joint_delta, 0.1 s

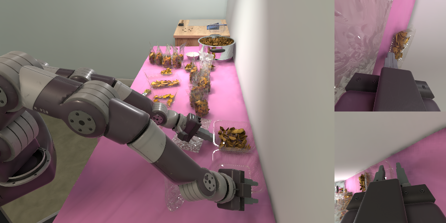R joints 48 31 64 43 101 29 -77, 534 -556 45, 79 -16 -59, -57 -55 -61, 34. L joints -41 88 -1 37 0 -5 89, 638 -306 21, 67 -57 -48, 36 -32 88, 0. Torso joints 589. Camera 116 -756 595, 49 68 -56, 80 -60 -4

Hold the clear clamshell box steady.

R490513512480521495485500
